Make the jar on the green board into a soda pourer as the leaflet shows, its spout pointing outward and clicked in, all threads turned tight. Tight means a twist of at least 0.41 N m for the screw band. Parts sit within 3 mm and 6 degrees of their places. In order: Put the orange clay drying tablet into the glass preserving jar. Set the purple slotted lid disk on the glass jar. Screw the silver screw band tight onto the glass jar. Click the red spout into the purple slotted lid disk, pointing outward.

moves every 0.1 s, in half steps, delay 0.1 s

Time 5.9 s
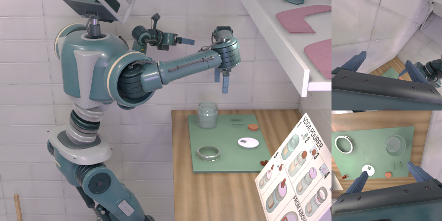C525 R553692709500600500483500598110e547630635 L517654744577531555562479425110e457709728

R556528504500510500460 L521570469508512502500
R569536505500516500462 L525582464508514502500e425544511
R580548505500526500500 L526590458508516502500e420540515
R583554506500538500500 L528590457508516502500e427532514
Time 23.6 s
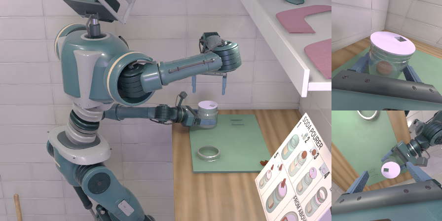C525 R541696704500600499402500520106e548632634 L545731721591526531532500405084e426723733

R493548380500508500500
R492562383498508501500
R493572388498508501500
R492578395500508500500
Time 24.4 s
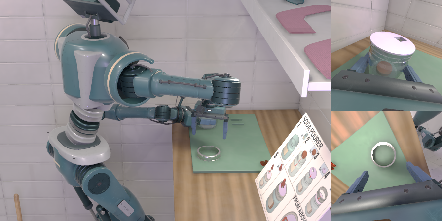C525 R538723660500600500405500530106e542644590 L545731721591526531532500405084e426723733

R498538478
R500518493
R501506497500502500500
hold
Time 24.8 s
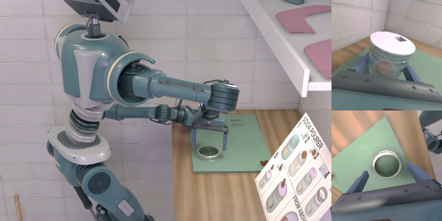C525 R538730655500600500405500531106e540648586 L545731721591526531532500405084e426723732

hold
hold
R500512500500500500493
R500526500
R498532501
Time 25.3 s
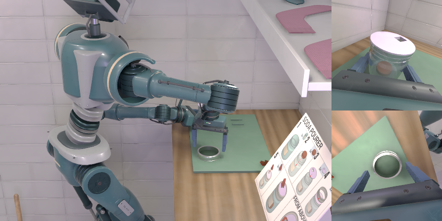C525 R538732655500600500405500532099e540648586 L545731721591526531532500405084e426723732

R500528500
R500518500
R500508500500500500475
hold
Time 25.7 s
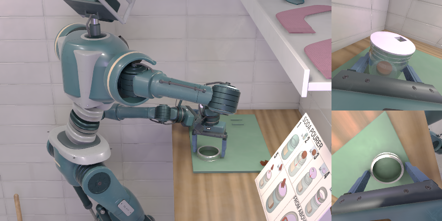C525 R538737655500600500405500532095e541650587 L545731721591526531532500405084e426723732

hold
hold
R500494500
R500472504
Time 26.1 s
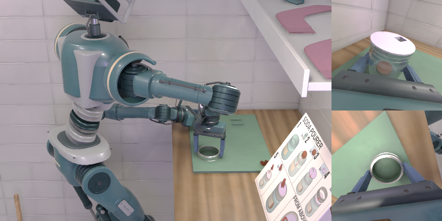C525 R538737655500600500405500532088e541650587 L545731721591526531532500405084e426723732

R500446512
R501424537500502500500
R504412565500506500500
R507416592500508500500e533460581
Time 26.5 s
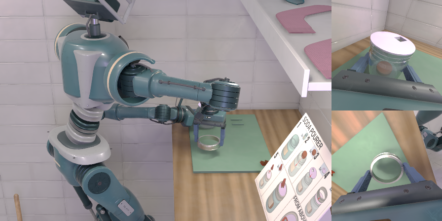C525 R538724660500600500405500533088e541647588 L545731721591526531532500405084e426723732

R507428608500510500500
R508444617500512500500
R507454624500512500500
R508466629500512500500
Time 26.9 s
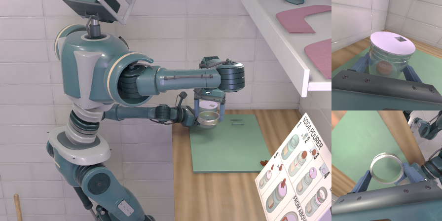C525 R540711683500600500408500540088e548640607 L545731721591526531532500405084e426724733

R509476630500512500500
R508490626502512499500e494494621
R508500617502510499500
R507516585502508499500
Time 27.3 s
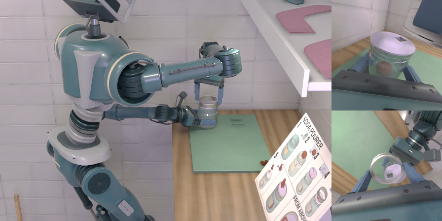C525 R541706709500600499412500548088e549637634 L545731721591526531532500405084e426723733

R506526552
R505520523
hold
R502502499
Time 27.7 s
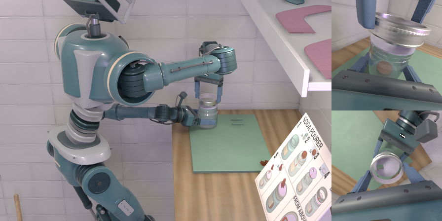C525 R542710719500600500413500550088e546640646 L545731721591526531532500405084e425723733

hold
hold
hold
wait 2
R502506503491500505500
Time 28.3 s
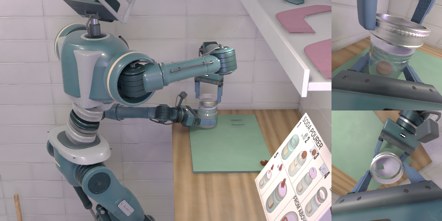C525 R542710719500600500413500550088e546640646 L545731721591526531532500405084e426723733

R504512507484500512500
R501514506486500511500
R501510502
R498506497
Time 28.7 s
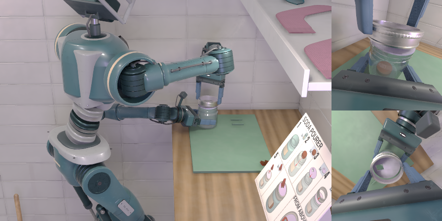C525 R542712720494599491413499550088e545642651 L545731721591526531532500405084e426723732

R497504495502500499500
R497504495507500496500
R500506496510500494500
R500508500512500493500
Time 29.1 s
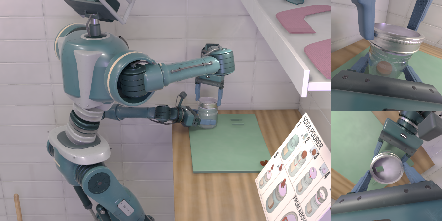C525 R542713719496600494413499550088e545642650 L545731721591526531532500405084e426723732

R501510502510500494500
R500512500
R500512500
R500512500
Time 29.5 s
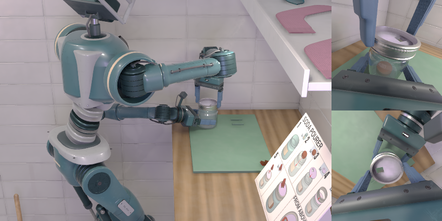C525 R542715719499600500413499550088e546643646 L545731721591526531532500405084e426723732

R501510502502500499500
R501506502
hold
hold
R501504502500524500500
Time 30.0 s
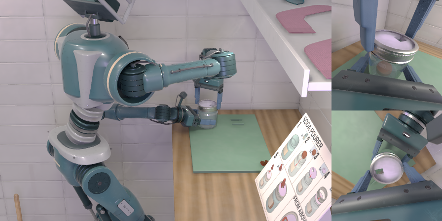C525 R542717719499600500413500550088e546644646 L545731721591526531532500405084e426723733

R503504501500566500500
R503504501500598500500e499490498
R503504501501610502500
R503504501500614500500
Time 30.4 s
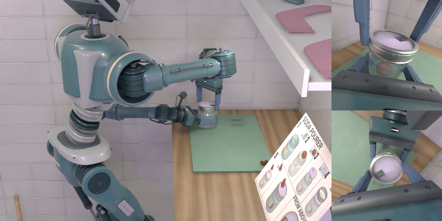C525 R542717719500600500438500579088e546643647 L545731721591526531532500405084e426723733

R503504501500612500500
R503504501500612500500
R503504501502612499500
R502504499502612499500
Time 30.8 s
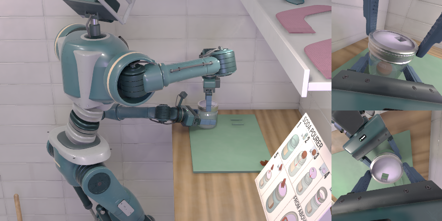C525 R542717719500600500513500599088e546642647 L545731721591526531532500405084e426723733

R503504501500612500500e498490501
R503504501501614502500
R503504501500612500500
R500504500502612499500
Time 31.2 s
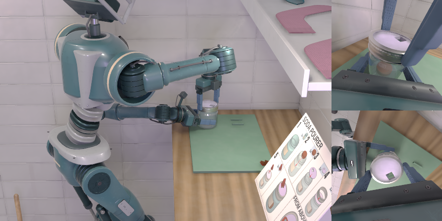C525 R542717719500600500580500560088e546640647 L545731721591526531532500405084e426723733

R500504500502612499500
R503504501501612502500
R503504501501614502500e497490507
R501504502500614500500
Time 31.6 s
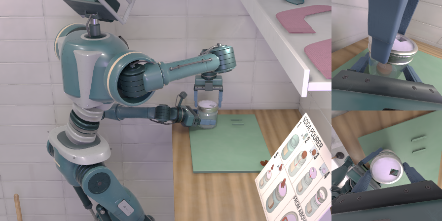C525 R542717719500600499599499486088e546639648 L545731721591526531532500405084e426723733

R501504502500612500500
R501504502500612500500
R503504501502614499500
R501504502502610499500
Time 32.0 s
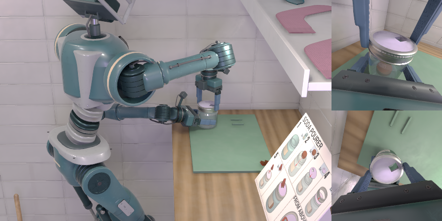C525 R542717719500600499560499420088e545637649 L545731721591526531532500405084e426723733

R501504502500604500500
R503504501501596502500
R503504501503582501500e497486502
R501504502502564499500
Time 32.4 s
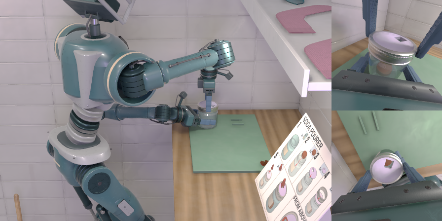C525 R541718719500600499490499400088e544635650 L545731721592526531532500405084e426723733

R501504502500550500500
R501504502500534500500
hold
R503504501503510501500
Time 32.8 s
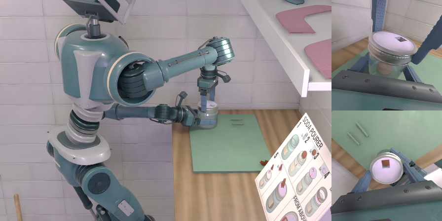C525 R541718719500600499458499409088e544633651 L545731721592526530531500405084e425723734

hold
hold
R500500500500500500500
hold
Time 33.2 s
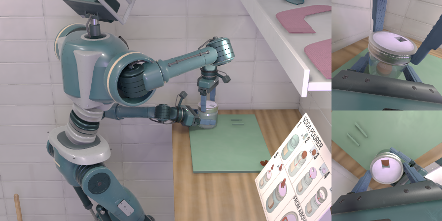C525 R542718719499600499457499410088e544633650 L545731721592526529530500405084e425723734

hold
hold
R500500500500502500510
hold
hold
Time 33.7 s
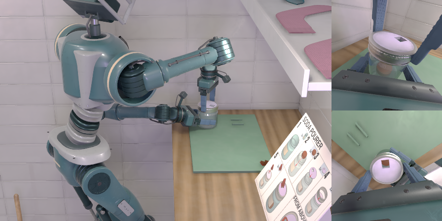C525 R541718719499600499458499409088e544633650 L545731721592526530531500405084e425723733

hold
R500492500500502500500
R502472499502506499500
R509458488502496499460
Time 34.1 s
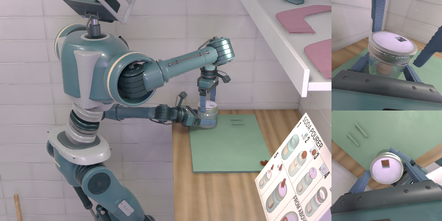C525 R541717719499600499457499410098e544633650 L545731721591526531532500405084e426723732

R522460459500470500460
R538472428500444500460
R555486401500422500460
R564498386500410500462
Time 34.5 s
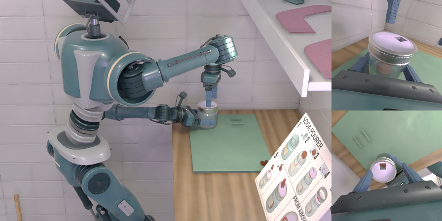C525 R546710711500600500474500403078e546629641 L545731721591526531532500405084e426723732

R564506382500406500500
R564512382500404500500e500516388
R566516381500404500500e492518395
R565518383499406498500e487520405
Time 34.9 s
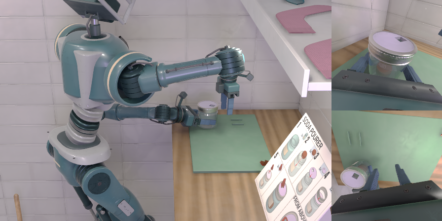C525 R559710687500600500539500408042e548632616 L545731721591526531532500405084e426723733

R565524383499406498500e481524406
R563528384501404497500e477524416
R563532384502406499500
R564538389499408498500
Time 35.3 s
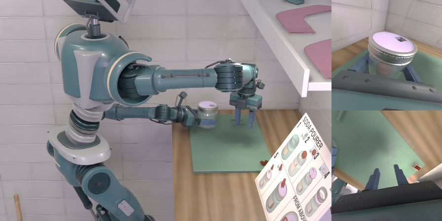C525 R573715663500600500588500453040e544637597 L545731721591526531532500405084e426723733

R561544395499414498500
R551548411499426498500
R534546440501450497500
R518538468499472498500
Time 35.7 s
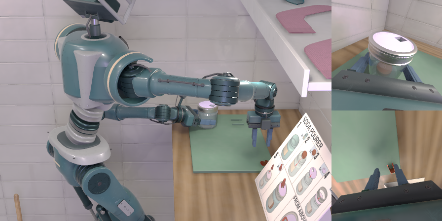C525 R585724641500600500599500511040e540643586 L545731721591526531532500405084e426723733

R507520489
hold
hold
hold
hold
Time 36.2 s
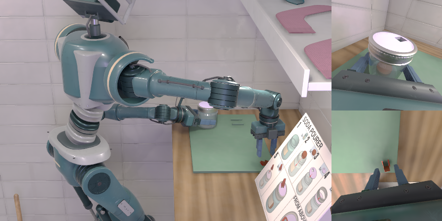C525 R587729637500600500597500523040e540645586 L545731721591526531532500405084e426723733

R498516501500496500491
R497532502502494499500
R497540499
R500534500
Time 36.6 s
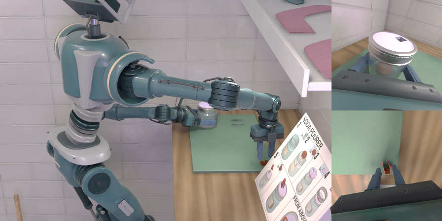C525 R587733637500600500597500525031e540646586 L545731721591526531532500405084e426723733

R500520500
R499506503500500500469
hold
hold
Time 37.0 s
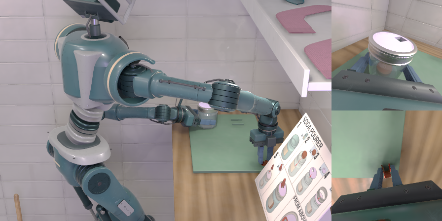C525 R587736637500600500597500525018e541648587 L545731721591526531532500405084e426723733

hold
R500498500
R497482502501498502500e500490500
R493464511501496502500e499484498
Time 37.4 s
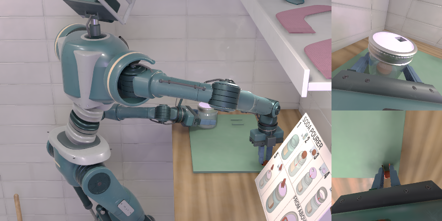C525 R587736637500600500597500525017e541648588 L545731721591526531532500405084e426723733

R482452536500490500500e499478503
R467452562500482500500
R455450588500474500500
R450450598498472501500
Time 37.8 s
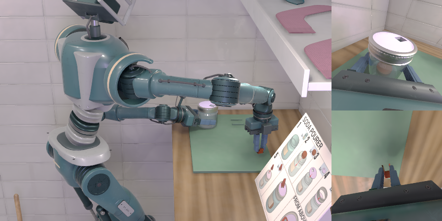C525 R582726647500600501594500535017e541644588 L545731721591526531532500405084e426724733

R447454605498470501500
R444456609500470500500
R443460607500470500500e520472572
R443462607500470500500e518472580
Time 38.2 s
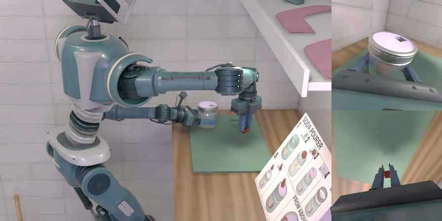C525 R571717669500600500584500554017e546639600 L545731721591526531532500405084e426724733

R445466610500468500500e514476585
R444470611500468500500e510486594
R445472610501468502500e504486596
R444476611501468502500
